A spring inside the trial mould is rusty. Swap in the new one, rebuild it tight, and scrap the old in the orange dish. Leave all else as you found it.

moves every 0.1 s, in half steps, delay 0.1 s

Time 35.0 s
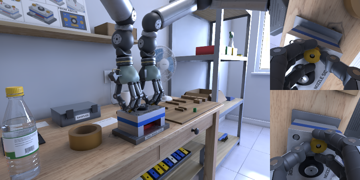C509 R512535406505600497592494462022t500485643i523505642m500525648r477505642e573427429 L490536384505600498408506539022t500516644i523495643m500477647r477495642e470436320

R506496492500384500500t500512495i500503501m500482494r500503501 L505498491498386499500t500486494m500519494r500497501e491516483
R508498493500384500500t500512495m500483495 L505498491498386499500i500498501e491518483
R508498496500386500500t500511496i500503501r500503501e496492489 L506498492498386499500t500487495i500498501m500518495e493512487
R508498496500386500500t500510496m500484495e502506504 L506498492498386499500t500488495e496500492
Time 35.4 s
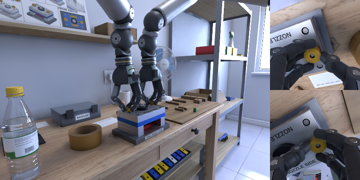C509 R513535405505600502588494546022t500484644i523507643m500524648r477507643e570419421 L490536383506600503411507455022t500516644i523493643m500477647r477492643e468439315

R510498497499386502500e503498502 L508498493498386499500e498504493
R510496500498386503500e511496511 L506498495500386497500t500489496i500499500r500499501e495516491
R510496500498386506500t500510496m500487496e518492516 L506496495502386494500t500490496i500501500m500517495r500500501e494516485
R509498502497402508500t500504499m500494499 L507498498502402494500t500496499i500501500m500507499r500501500e494510488
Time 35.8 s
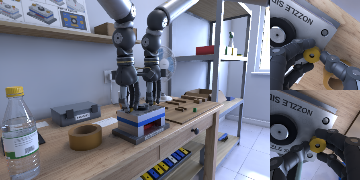C509 R514535405501600504522496597023t500484644i523509644m500524648r477509644e571418423 L490536382503600507477508403022t500516644i523492644m500476648r477492644e467441312

R508496503498420506500t500500499m500501500 L507496498502422494500t500501500i500501500m500501500r500500499
R506496502499452504500t500499500 L504496498501452496500i500499500m500499500
R504498501499482502500i500501500m500501500r500501500 Lt500501500i500498500r500498500
Rt500499500i500502500m500501500r500502500 Lt500501500i500497500m500500499r500498500
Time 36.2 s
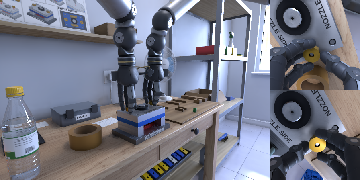C509 R515535405495600502474497596026t500482645i523509644m500525648r477509644e574415424 L491536382503599510525509404026t500517644i523492644m500473649r477492643e466443309

Rt500498500i500503500m500502500r500503500 Lt500503499i500496500m500499499r500497500
Rt500494500i500510501m500505499r500509501 Lt500507500i500489501m500496499r500491501
Rt500490500i500517502m500505499r500513502 Lt500509500i500482502m500494498r500487502
Rt500493500i500516502m500502499r500512502 Li500481503m500497499r500488503
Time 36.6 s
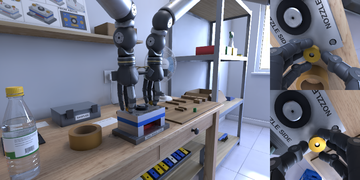C509 R515535405496600501473497596032t500479645i523515645m500528648r477514644e574415424 L491536382503600510525509404032t500521644i523485644m500471647r477486644e466443309

Ri500508501m500499499 Li500491502m500500499r500491502
R501498498500502500500i500502501m500497500r500505501 Li500498501m500503500
R502494501501524498500m500497500 L503496502500522503500i500502500m500504500
R499490504502552497500m500497500 L501492506499552504500m500504500r500498500e506484515
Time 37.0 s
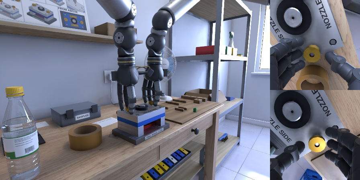C509 R515534405496600502476497597038t500473645i523526646m500528647r477524646e574415424 L491536382503600510523509403038t500527644i523473647m500471646r477476646e466443309

R498490503502578494500 L501488506498580506500e510474520
R500492500502600494500 L502488504497600508500e512474524
R501494498504608495500 L504492501498608506500e510478520
R501496498502610497500 L503496500499610504500e509480517
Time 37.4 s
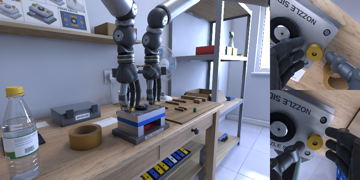C509 R514533406502600504539495592036t500473645i523526647m500526647r477525646e573418424 L491534383503600506460507409035t500527644i523474647m500474646r477474646e467438313

R501500498501612498500 L503498500500612503500
R502500501500612500500 L503498500502614501500
R502500501500612500500 L502498501502614501500e512476520
R503500500500612500500 L503498500502612501500
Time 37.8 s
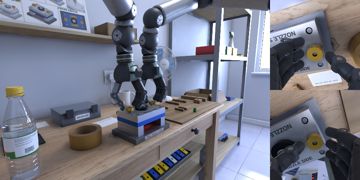C509 R514532406505600501595495532036t500473645i523526647m500526647r477525646e573426428 L491534383506600502405506470035t500527644i523474647m500474646r477474646e469434315

R503498500503612500500 L503498500500612500500
R502498501503612500500e508530516 L506500499499612502500e521474532
R502500501500610500500e511522516 L503498500502610501500
R504500501500612500500e513512515 L503498500502612501500
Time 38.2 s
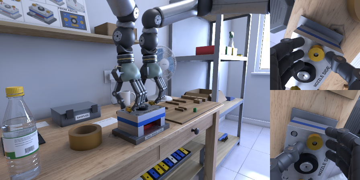C509 R514532406505600497586494450036t500473645i523526647m500526647r477525646e575433432 L491534383505600497415506552035t500527644i523474647m500474646r477474646e472428320

R503498500500612500500 L504498501502612501500
R503498500500612500500e513516515 L503498500502612501500
R504500501500614500500e511504509 L504498498500614500500e510492513
R504498501503612500500 L504498498502612501500
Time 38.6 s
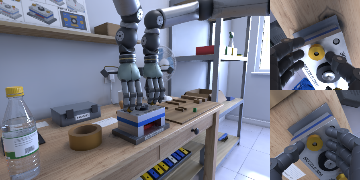C509 R514532406501600494518494402036t500473645i523526647m500526647r477525646e578436436 L491534383501600494483506598035t500527644i523474647m500474646r477474646e477422325

R503498500503612500500e508510509 L502500497502610501500e504502508
R503498500500612500500e506502505 L501498498502612501500
R503500500500612500500 L501498498500614500500e500500500
R504498498500610500500t500501500i500499500m500498500e502502501 L501496498502610501500i500501500
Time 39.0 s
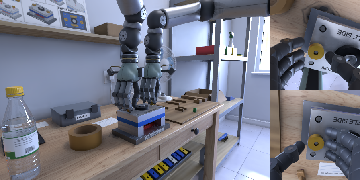C509 R514532406497600496438495421036t500473645i523526647m500526647r477525646e580437438 L491534383496600496563506577035t500527644i523474647m500474646r477474646e478420326

R504502498499612502500t500504500i500495500m500495500r500496500 L501502498504610501500t500497500i500504500m500504500r500504500e487510485
R504504498495610504500t500508500i500492500m500492500r500493500e510510510 L502504497507610498500t500493500i500508500m500508500r500507500
R504508498495598504500t500510500m500494500r500490500e508504506 L500508497507596498500t500490500i500510500m500510500r500510500
R506508499496576502500t500505500i500495500m500500499r500496500e505506504 L500506500506574499500t500496500i500502500m500502500r500502500
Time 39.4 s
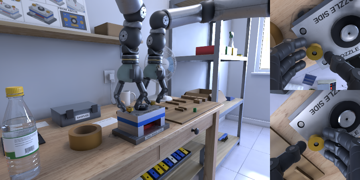C509 R514533406492600498401492493028t500477645i523520647m500523647r477521646e582438440 L491535383497600502600503506027t500523644i523479647m500478647r477478646e476421323

R507506501499524502500t500499500i500495500r500496500e503506502 L504504498503524500500t500489496i500504498m500505498r500504498
R507504501503466500500t500506498i500497499m500492498r500498499 L508502499497468500500t500481491i500508496m500510496r500507497
R506502502504424498500t500516493i500493497m500486497r500493497 L507502501493424502500t500478489i500510496m500514495r500509496
R502498501505400496500t500525488i500489495m500481495r500489496 L505502504492400504500t500479491i500510497m500518494r500510497
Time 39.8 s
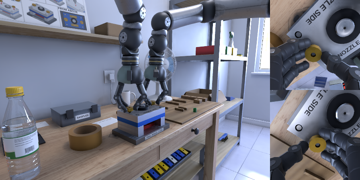C509 R515534406492600498400492495026t500482644i523515646m500525647r477516646e582438440 L492536383496600502600504503022t500517643i523486644m500477647r477485644e476421321

R502498501505390496500m500481494 L500500503493392502500m500520494
R499498502501390498500t500520490i500494498m500478493r500493498 L499500502497390500500t500482493m500521494
R496498499500390500500i500499501m500475492 L496500499500390500500t500482492m500524492
R495496496500390500500t500518492i500501502m500474492 L494500498500390500500t500482492i500502500r500501500
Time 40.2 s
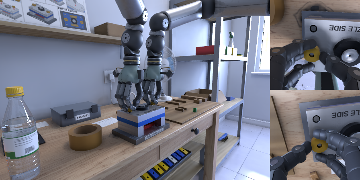C509 R515535408496600496435494424022t500487642i523506642m500526647r477506642e581434438 L492536384496600495566506575022t500515643i523493642m500476647r477493642e476426326

R496496495501390498500t500517492i500502501e478472476 L495500496498388499500t500481491m500525492r500501500e491520498
R498496493501388498500t500516493i500502501m500475493r500500501 L495500494500386497500
R498496493500388500500t500515493i500502501m500479495r500501501 L496500492500388500500e487522487
R501496493500388500500t500513494i500499500m500481495r500502501 L496500492500388500500e487526485
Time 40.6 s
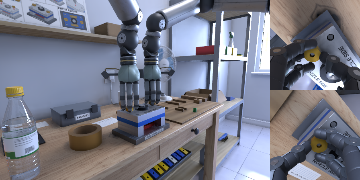C509 R513535407500600494513494401022t500486643i523508644m500525648r477505643e577428433 L491536385501600494488506599021t500516643i523495642m500477647r477494642e473431324

R501496493500386500500t500512495m500482495r500503501 L497500490498386499500e487530485
R502496491500388500500t500510496i500501500m500483495r500503501 L499500489498388499500t500481491m500523492e488522483
R503496492502386501500t500510496m500482495r500503501e481482470 L499500489498388499500e488518480
R505496494502386501500t500509496i500502500m500483495e483494479 L501500488498388499500e491504483
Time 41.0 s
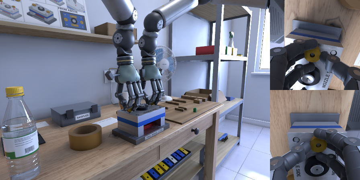C509 R512535406504600496583494445022t500485644i523507644m500525648r477508644e573422426 L490536385505600497417506556021t500516643i523495642m500477647r477494642e471436321

R505498494500388500500t500509496m500484495e487500485 L501500488498386499500e492502481
R506498495500390500500r500502500e488498486 L504500488498388499500e489516481
R505496496502388501500t500511495r500501500e493498489 L506500489498388499500e489524481
R505498496502386501500t500512495e495498494 L507502491498388499500e494506488
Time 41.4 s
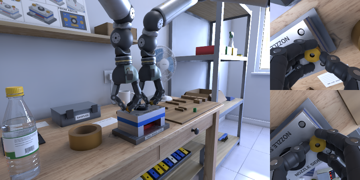C509 R513534405506600501596494527023t500484644i523509644m500524647r477510644e570420422 L490535384506600502404506474021t500516643i523495642m500476647r477494642e468437316

R507498498500388500500t500514494i500499500m500484495r500498500e498494493 L507500491498388499500e497502490
R508498499500388500500t500515494i500498500m500483495e503496500 L509500492498388499500t500482492i500501499m500525491r500501500e493512492
R507496501499388504500e511498511 L509500495501388496500e493522489
R508496503497390508500t500514494m500484495r500498499e521498522 L508500496502390494500t500485494i500501500m500523493e489522484
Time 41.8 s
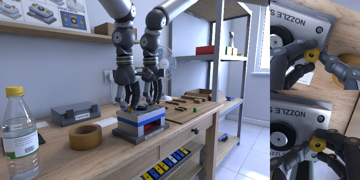C509 R514535404503600505543494590022t500484644i523508644m500524648r477509644e570418421 L490536383503600506456507410021t500515643i523495642m500476647r477495642e467439313

R508496503497402508500t500506498i500500499m500492499r500500499 L510500497502402494500t500493497m500511497e498504493
R505496504498420506500t500499500i500501500m500499500r500501500 L508500499501422493500t500501500i500499500m500501500r500499500e500494497
R503496502499450504500i500502500m500501500r500502501 L506500499501450496500i500499500m500500499
R502498501499480502500t500499500r500502501 L503500500501480498500t500501500i500498500m500500499r500498500
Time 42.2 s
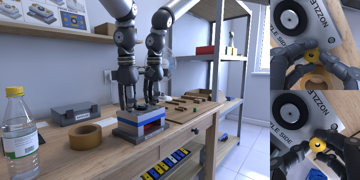C509 R515534405496600503477497597025t500482645i523508644m500525648r477508643e574416424 L491536382502600509521508403024t500516643i523495642m500474648r477495642e466440310

Ri500502500m500501499r500503500 L502498501500496500500t500501500i500498501m500500499r500498501
Rt500499499i500503500m500502499r500503500 L502498501t500502500i500497500m500499500r500497500
Rt500495500i500508501m500505500r500508501 Lt500507500i500492501m500495500r500491501
Rt500490500i500513502m500506500r500513502 Lt500511501i500485503r500486503
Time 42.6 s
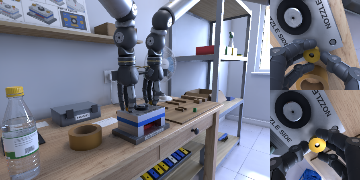C509 R515534405496600502473497596028t500481645i523511644m500526647r477511644e574415424 L491536382502600509526509404027t500518643i523493642m500473647r477492642e466441310

Ri500512502m500503500r500512502 Li500485504m500498500r500486504
Rt500495500i500509501m500500499 Lt500506501i500488503m500501499r500489503
R503496500500508500500i500505501m500498499r500505501 L503496500500508500500m500503500
R500494503500530500500i500503501m500497500 L502492504500530503500t500501501i500496501m500503500r500496501
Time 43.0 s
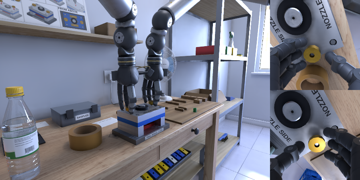C509 R515534405496600502474497597039t500473645i523523646m500530647r477523646e574415424 L491536382502600509525509403039t500527644i523477646m500470647r477477646e466441310

R499492504500554497500m500497500 L501490506499554504500m500503500
R500490503502576494500 L502490504498576506500m500503500e508480516
R501492498503590492500m500498500 L503492502497590508500e511472521
R501494496504596495500 L503494500498596506500e509478517
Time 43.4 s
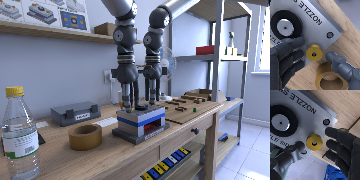C509 R514533406500600504520496598037t500473645i523525647m500527647r477525646e574417425 L491534383503600507479508403036t500528645i523475647m500473647r477475646e467438312

R501498498502596497500 L503496500500596503500
R500500500501598498500 L502498501500598503500
R503502500500598500500t500502500i500497500m500497500r500498500 L502500501500598503500t500498500i500503500m500503500r500502500e511480519
R503504500500596500500t500506500i500494500m500494500r500494500 L503504500500596500500t500494500i500506500m500506500r500506500
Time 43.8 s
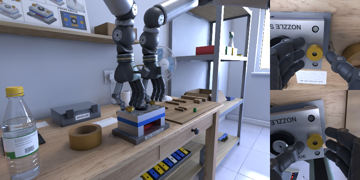C509 R514532405505600503581494559036t500473645i523525647m500526647r477525646e572423426 L491534383505600504419506442035t500527645i523475647m500474647r477475646e469434315

R503506500500590500500t500509500i500491500m500491500r500491500 L504504501500592500500t500491500m500509500r500509500
R502508501502578501500t500507500i500495500m500495500r500495500 L503508500500578500500t500493500i500505500m500506500r500505500
R502508501502550501500t500499500i500495500m500495500r500495500 L501506498502550501500t500498500i500505500m500501500r500505500e509492515
R498506499500500500500t500502499i500499500m500497499r500499500 L498504499502500501500t500498499i500501500m500503499r500501500
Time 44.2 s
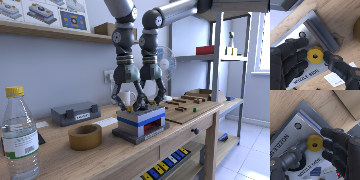C509 R514534406505600500600495501025t500478645i523518647m500521647r477518646e573430430 L491535383506600500400506501025t500522645i523481647m500480647r477482647e471430318

R497502498500454500500t500510496i500496498m500493497r500496498 L497502498500454500500t500490497i500504499m500508498r500504499
R498498496500424500500t500519493i500492497m500489496r500493497e486474476 L498502496498424499500t500483493i500507497m500512496r500507497
R501498496500408500500t500520492i500491496m500486495r500491497 L499500494500408500500t500480491i500509496m500515495r500509496
R504496495500404500500t500517493m500484495 L501498496500404500500t500483492m500517494e491518488
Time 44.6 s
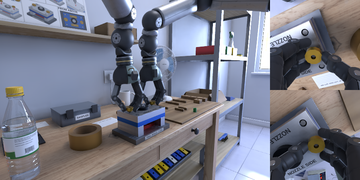C509 R513535405505600502592494539023t500482644i523512645m500522647r477513644e572428428 L490536383506600502407506463022t500518644i523487645m500478647r477487645e470432317

R505496496500404500500i500496499m500481495 L504496495498404499500t500484494i500505499m500520494r500505499
R508496499499404502500i500497500m500479493r500497499 L505498496498404499500t500487496i500502500m500523493
R507496501498404503500t500514495m500478493 L504498498501404498500m500524492e493518489
R507496501498402506500m500477492 L504496498502402494500t500487495i500501500m500525492r500502500
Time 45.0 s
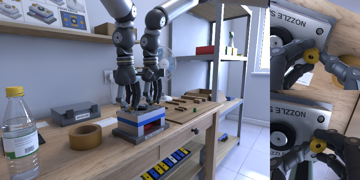C509 R514534405503600504543495590022t500484643i523507643m500524648r477507643e571422424 L490536382503600505456506411022t500515643i523492643m500475648r477493643e468436313

R509496502497408508500 L504496498503408492500
R506496502498424506500 L503498500502424494500
R504496501499444504500 L503496500500442497500t500489496m500520494r500499500e498506499
R503490502499472502500t500513495 L501490498498470499500t500490497i500499501m500519495r500499501
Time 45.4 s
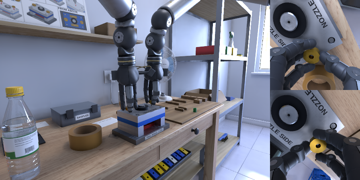C509 R515534405496600503481497598022t500484644i523506643m500524648r477507643e574416424 L491535382503600509517509402022t500515643i523493643m500476648r477494643e466441310

R502484501t500512496r500500501 L500484500500490500500t500491497r500498501
R501476498t500511496m500478493 L500476500t500492497i500498501m500518495r500498501
R508470503t500511496i500501501m500479493r500501501 L499470494500502500500t500493498m500517495r500498501
R523466516500504500500t500510497i500502501m500483495 L496466482500506500500t500495498i500497501m500516495r500497501e502464484
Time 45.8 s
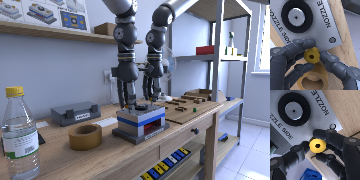C509 R515530405496600502474497596022t500484644i523506643m500523648r477507644e576413424 L491532382502600510526509404022t500516644i523492644m500476649r477493644e466439309

R543470533500516500500t500509497r500502501 L490470467500518500500t500496498e500460470
R562484551500544500500t500508497i500502501m500484495e554502547 L480482447499544502500m500515496e494476449
R575496563501572498500t500507498i500502501r500502501e565522563 L472498432499572502500m500517494e491490437
R580502567501594496500t500506498i500502501m500485496r500502501 L468508427500594503500t500491497e492498435
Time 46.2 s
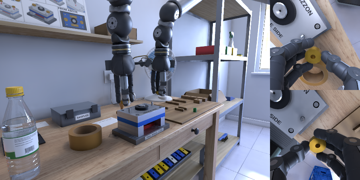C509 R525526414496600503497497600023t500483644i523508644m500523648r477508644e585410430 L487527373504600508501508400023t500518645i523489645m500478648r477490645e465432302

R580504567501604496500t500505498e569542561 L470518431499604504500t500489496i500501499m500517494r500501499e494500449
R579510564501606496500i500502500m500486496r500502500 L475538440499608504500t500486495i500502499m500517494r500502499e495514468
R576522562500606497500t500505498 L483552457500608503500
R560544549500608497500m500485495 L491562475500608503500t500486495i500502500m500518494
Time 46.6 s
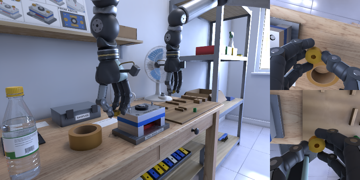C509 R542527429501600504569496573023t500482645i523509645m500522648r477510645e601418444 L481534359507600504430508429022t500518645i523490644m500478648r477491644e464433289

R545568537501610496500t500508497m500484495 L496566489502610504500
R524574521501608496500t500511496i500498499m500483494r500498499 L500558497502610504500t500487495e501510538
R511564506500600497500t500513495i500497499m500483494r500497499 L501546498503602502500t500488496m500517494e503502538
R504548498500578500500t500514495m500482494 L503530500503578502500t500490496i500499500m500516495
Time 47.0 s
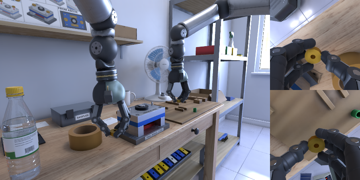C509 R550542436506600500600494499023t500481645i523509644m500522648r477510644e608430451 L480547357507600498400507503022t500518645i523492644m500478648r477492644e463438293

R502530497500550500500 L503518500503550502500r500499500e499514512
R501512498502524501500 L503506500502524501500t500491497i500498500m500515495
Rt500512496 Lm500517494
R501498498500500500500t500511496m500484494 L501498498
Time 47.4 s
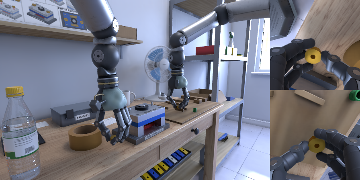C509 R550548436505600498594495467022t500482645i523507644m500522648r477508644e608438452 L480551357506600498406506534022t500518645i523491644m500478648r477491644e463439297

Rt500510497i500501501m500484495r500501501 L501498498500500500500m500518494
Rt500509497
R501500498m500482494 L501502498t500489496i500501500
R498512499t500508497i500501500m500485495r500501500 L498514499
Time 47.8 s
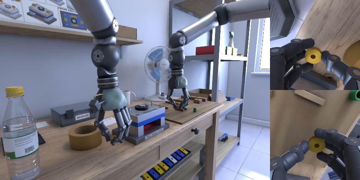C509 R550548436505600498594494467023t500482645i523508644m500522648r477509645e608438452 L480551357506600498406506535022t500518645i523490644m500478648r477491644e463439297

R498526499498500499500 L497524498501500498500
R500528500t500507498i500501500m500486495r500501500 L497526498
R499524502498500499500t500505498m500490497 L497524498500500497500t500493497m500513496
R500520500t500501499m500497499 L498520499t500498499m500504499
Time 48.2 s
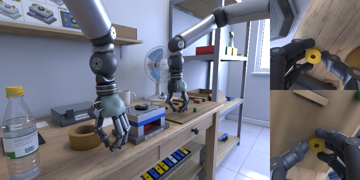C509 R549553436506600497594493467023t500482645i523509644m500522648r477510645e606441452 L479556356507600498406507535022t500518645i523491644m500478648r477491644e463442297

R501516498t500500499m500501500 L500516500t500501500i500499500m500499500
R501508498t500500499 Lr500499500
Rt500499500i500501500m500501500r500501500 L501500498t500501500i500498500m500499500r500498500
Ri500502500r500502500 Li500498500r500498500
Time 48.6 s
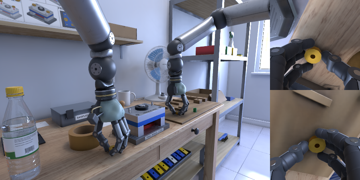C509 R549556436506600496594493467026t500481644i523509644m500524648r477510645e605443452 L478559357507600498407508535026t500519645i523490644m500476648r477490644e463444298

R503500500t500496501i500504500m500503500r500504500 L501498498t500504500i500496500m500497499r500496500
R501492498t500491501i500511501m500506499r500511501 L501492498t500509500i500490501m500495499r500490501
R501478498t500494501i500507501m500500499r500506501e495482496 L501478498500502500500t500504500i500494501m500500499r500494501
R500448497500502500500t500494500i500508501m500501499r500508501 L503448500502510501500t500504500i500492502m500499500r500492502
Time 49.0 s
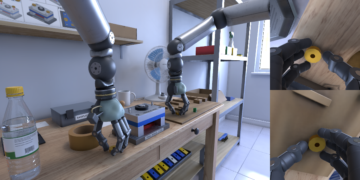C509 R549555436506600496594493467034t500477645i523516645m500528648r477517645e605443452 L478558356507600498407508535033t500524645i523484645m500473647r477484644e463444298

R496422495502506501500t500495500i500509501m500503499r500508501 L500420500502520504500t500504500i500491502m500498500r500491502
R490404487502510501500t500492500i500512501m500507499r500512501 L493400502502528507500t500508500i500488501m500494499r500488501
R477400477502514501500t500490500i500513501m500509500r500513501 L485396509502532507500t500510500i500488500m500491499r500487501e511436489
R457416461502518501500t500489500i500513501m500510500r500513500 L473412515502536504500t500512500i500488500m500489499r500487500e512444497
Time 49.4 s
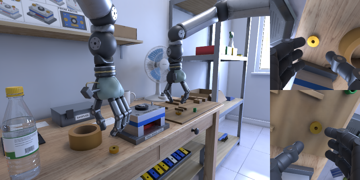C509 R547537434505600497592494462044t500470645i523527646m500531647r477527646e608434451 L477540357504600499413504550042t500529645i523473647m500470647r477474646e464435294

R439442445500518503500t500488500i500513500m500511500r500512500 L465436516502536504500t500512500i500488500m500488500r500488500e512460504
R425470434500518503500t500487500i500512500m500512500r500512500 L465464516502528504500t500513500i500487500m500488500r500488500
R420490427502518501500t500487500i500512500m500512500r500512500 L472486514502520504500t500513500i500487500m500488500r500488500
R418498426503516502500t500487500i500512500m500512500r500512500e412502454 L487496507500512503500t500513500i500488500m500488500r500488500
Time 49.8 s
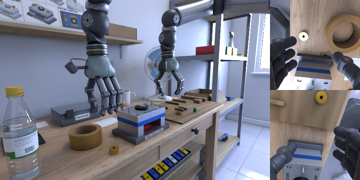C509 R533527422503600497586496449070t500457645i523541647m500544647r477541647e599428446 L470529361501600500427501569069t500542645i523459647m500456647r477459647e466425293

R419498425502516504500t500487500i500512500m500512500r500512500 Lt500513500i500488500m500488500r500488500
R421498426502518504500t500487500i500512500m500512500r500512500 Lt500512500i500488500m500489500r500488500
R424500428503518502500t500487500i500512500m500512500r500512500 Lt500512500i500488500m500489500r500488500
R434500438503516502500t500487500i500512500m500511500r500512500 Lt500513500i500488500m500489500r500488500
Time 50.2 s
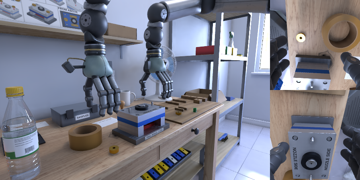C509 R514527405501600499578498438099t500443646i523556647m500559647r477556647e580429436 L469528361500600500430500571097t500556645i523444647m500442647r477445647e466425294

R445498450500514503500t500490499i500509499m500508499r500509499 Lt500511500i500491500m500491500r500490500
R461498465500510503500m500504499 L503498500m500496500
R479498478500506503500i500502500m500500499e476494472
R491498488500504503500t500499500i500501500m500499500r500501500e489490484 Lm500501500
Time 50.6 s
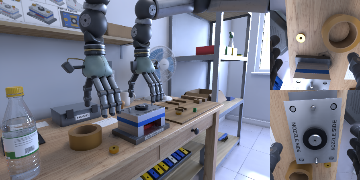C509 R503527395501600500572499431118t500433645i523566646m500568646r477566646e568432425 L468529361500600500430500571118t500568645i523434647m500432647r477433647e466425294

hold
hold
R503498502
hold
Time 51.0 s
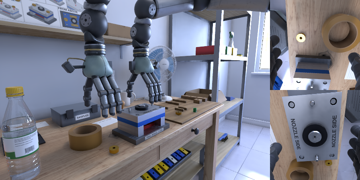C509 R502527394500600500571500430118t500432645i523567647m500567646r477567646e567430423 L468529361500600500430500571118t500569645i523433647m500433647r477433647e466425294

hold
R503510500
R504530498
R504546498498500499500
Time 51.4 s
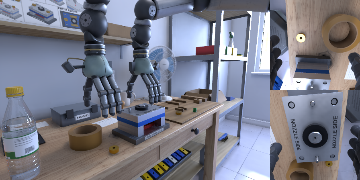C509 R502529394500600500571500430118t500432645i523567647m500567647r477567646e567431423 L468529361500600500430500571118t500569645i523433647m500433647r477433647e466425294

R503550500m500499500r500499500
R503542500t500504500i500496500m500496500r500496500
R503534500500500500500t500508500i500493500m500492500r500492500
R504520501t500510500i500490500m500490500r500490500
